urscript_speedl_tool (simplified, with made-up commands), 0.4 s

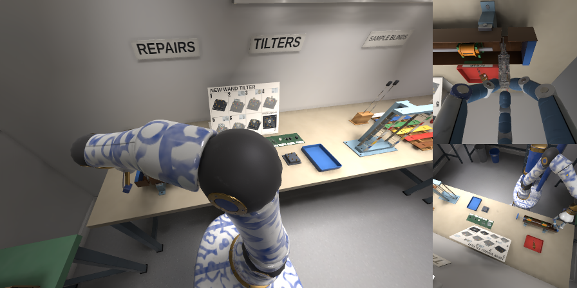R -284 450 339, -7 85 51, -93 -25 28, 14, tips 0 -16 146, 14 7 146, -11 7 146. Base. Head -11 46. Camera 1460, 0 72 70, 100 0 0

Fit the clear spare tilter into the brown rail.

speedl(in_tool([0.011, -0.005, 0.022, 0.01, -0.01, 0.02]), a=5)
rq_move(254)
set_thumb([0.000, 0.000, 0.000])
set_index([0.000, 0.000, 0.000])
set_middle([0.000, 0.000, 0.000])
set_base([0.000, 0.000, 0.000])
set_head([0.00, 0.00])
